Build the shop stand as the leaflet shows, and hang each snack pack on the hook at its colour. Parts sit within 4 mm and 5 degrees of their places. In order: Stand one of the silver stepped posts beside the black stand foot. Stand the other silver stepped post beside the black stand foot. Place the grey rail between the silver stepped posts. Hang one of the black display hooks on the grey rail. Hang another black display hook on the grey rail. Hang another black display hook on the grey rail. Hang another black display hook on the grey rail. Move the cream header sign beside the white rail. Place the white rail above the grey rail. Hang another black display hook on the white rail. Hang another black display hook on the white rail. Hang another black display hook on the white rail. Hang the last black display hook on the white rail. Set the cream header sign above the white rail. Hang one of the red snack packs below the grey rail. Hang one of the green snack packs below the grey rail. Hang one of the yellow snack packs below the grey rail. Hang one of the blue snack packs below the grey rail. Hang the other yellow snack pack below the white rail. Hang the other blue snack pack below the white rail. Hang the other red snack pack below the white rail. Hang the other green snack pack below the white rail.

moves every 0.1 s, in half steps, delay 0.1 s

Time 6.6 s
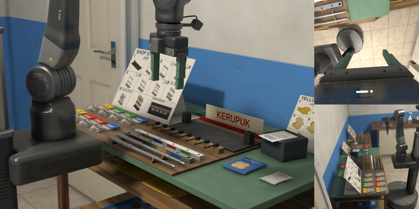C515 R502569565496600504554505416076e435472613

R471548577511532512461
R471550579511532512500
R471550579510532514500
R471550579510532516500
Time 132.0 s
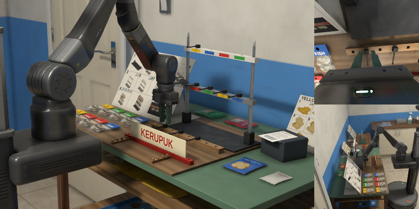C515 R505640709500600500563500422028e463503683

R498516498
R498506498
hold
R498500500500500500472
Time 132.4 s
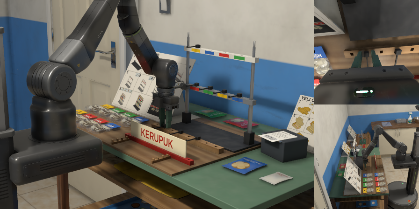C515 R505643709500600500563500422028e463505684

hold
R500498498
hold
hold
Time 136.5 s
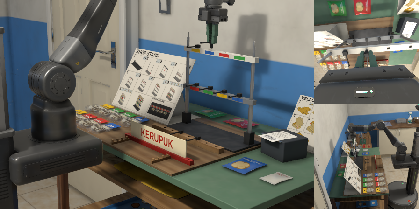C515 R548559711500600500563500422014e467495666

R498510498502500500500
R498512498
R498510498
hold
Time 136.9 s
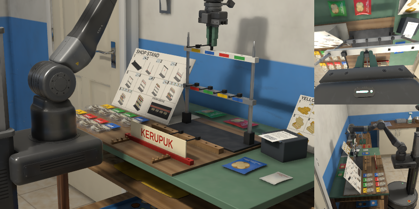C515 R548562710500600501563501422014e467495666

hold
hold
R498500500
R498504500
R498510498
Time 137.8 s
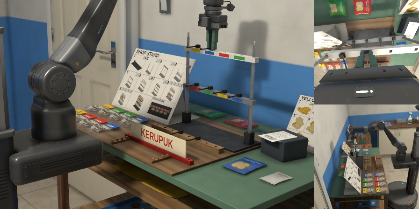C515 R548565710500600501563501422014e467495666

hold
hold
hold
hold
R498490498
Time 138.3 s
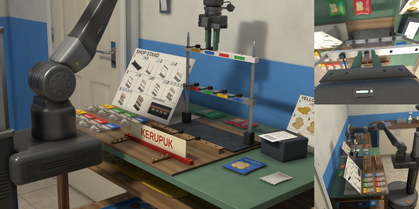C515 R548565711500600501563501422028e467495666

R496478497
R487468490
R474464480
R454470465
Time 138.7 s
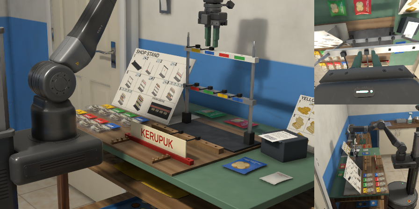C515 R548561710500600501563501422028e466494665

R438482451
R425492441
R422498437
R427508441
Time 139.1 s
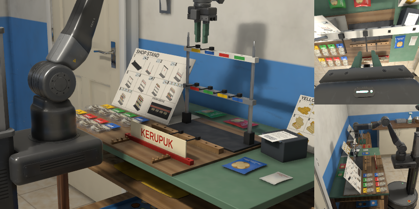C515 R535557700500600501563501422028e455484656

R436524451
R456550468
R474572482498500500500
R487590494
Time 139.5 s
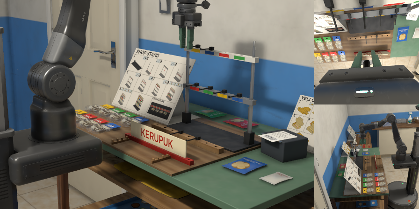C515 R521565689500600501563501422028e444478648

R494598501
R496602501
R496602501
R496602501500500500500
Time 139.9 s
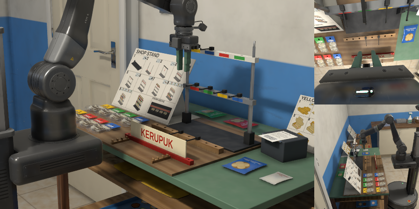C515 R520585689500600500563500422028e449480652

R496602499
R496602499
R496602501500500500500
R496600501
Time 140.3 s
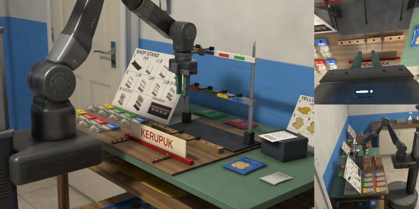C515 R520608690500600500563500422028e458487660

R498596502
R496582499
R496564499
R498540500
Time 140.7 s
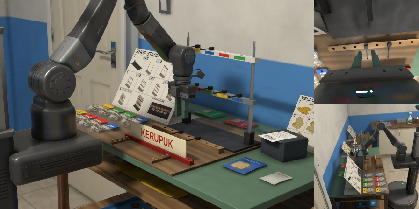C515 R519631690499600500563500422028e469499670

R498520500
R498506500
hold
hold
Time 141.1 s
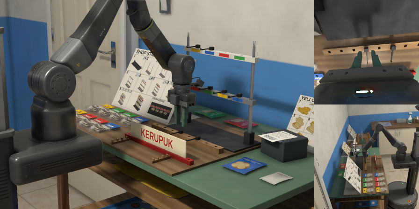C515 R519635690500600500563500422028e471500671

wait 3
R500506500
R500514500
R500526500
R500532500
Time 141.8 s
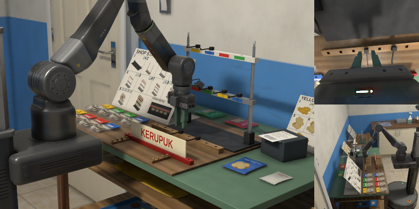C515 R520637691500600500563500422028e471501671

R500526500
R498516500
R498506500
hold
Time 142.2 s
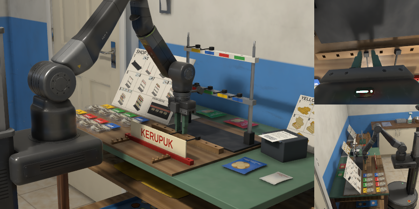C515 R520643691500600500563500422028e474505674

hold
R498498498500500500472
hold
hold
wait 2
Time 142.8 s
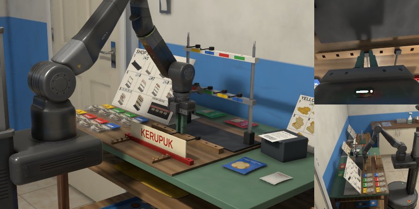C515 R520643691500600500563500422014e474505674

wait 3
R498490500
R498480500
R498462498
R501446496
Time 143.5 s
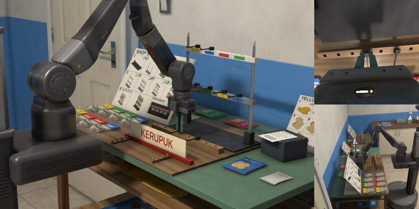C515 R520641691500600500563500422014e473504673

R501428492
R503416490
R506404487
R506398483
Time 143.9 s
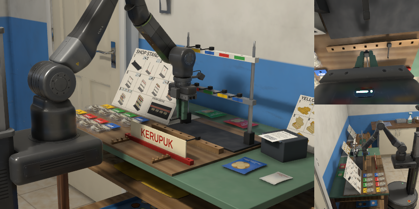C515 R520626690500600500563500422015e467495667

R507394481
R507394481
R507394481
R509396481
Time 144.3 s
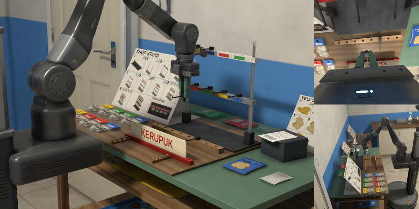C515 R522600685500600500563500422014e455483654

R510396483
R514400486
R529410496
R547424509
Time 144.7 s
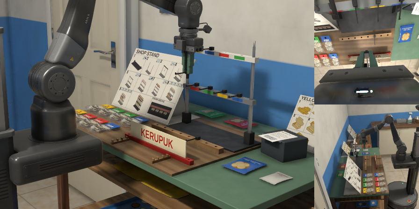C515 R525580682500600500563500422014e449479648

R567440523
R580450533
R588454536
R588456536500500498500
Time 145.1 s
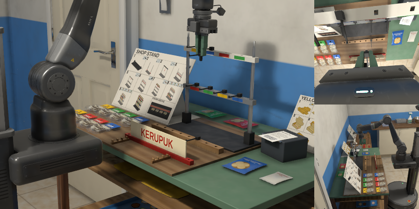C515 R539566687499600500563500422014e457483651

R580460533
R569470530
R548488521
R527504512
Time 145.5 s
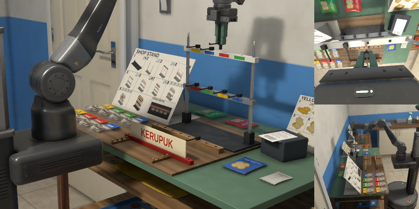C515 R558557695500600500563500422014e473496660

R511510506
R502510502
R498506500
hold
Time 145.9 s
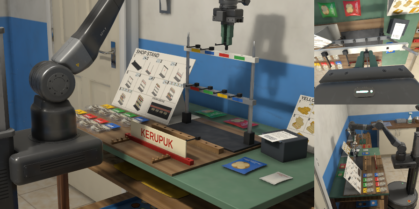C515 R560559696500600500563500422014e474498661

hold
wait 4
R498500500
R498502500502500500500
R498508498
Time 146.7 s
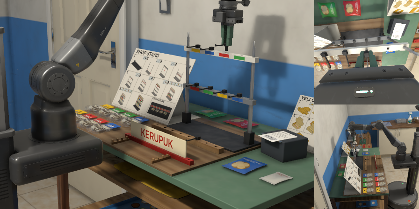C515 R560559696500600500563500422014e474498661

R498512498
R498510500
R496506499
R496504499
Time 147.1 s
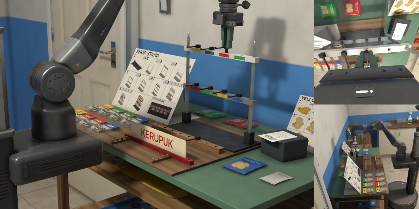C515 R560562696500600501563500422014e474498661

hold
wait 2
R498500498
R498504498
R498508500
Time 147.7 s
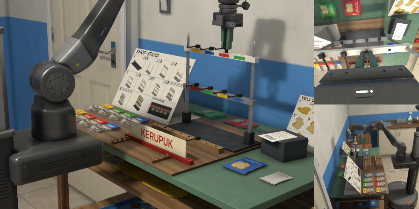C515 R560562696500600501563500422014e474498661

R498510500
R498510500
R498506498500500500514
R496502499
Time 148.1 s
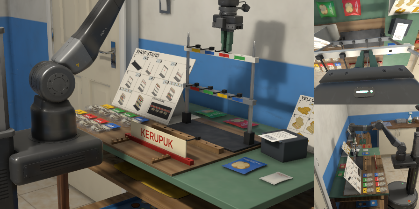C515 R561565696500600501563500422014e475498661

R496500499
hold
hold
hold
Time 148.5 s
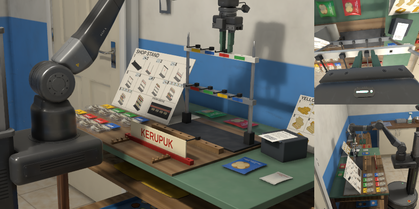C515 R560565696500600500563500422028e475498661

hold
hold
R498490500
R496478497
R487468490
